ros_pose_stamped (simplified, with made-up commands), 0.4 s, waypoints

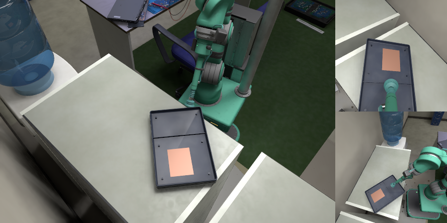R 483 86 155, 55 11 -83, 67 -65 36, 40. Camera 928 278 794, -49 -30 -81, -52 85 0
pose: {position: {x: 0.4829, y: 0.0864, z: 0.1549}, orientation: {x: 0.861, y: 0.415, z: 0.285, w: 0.072}}
gripper: {position: 0.0400}

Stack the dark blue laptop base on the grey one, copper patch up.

finished: true
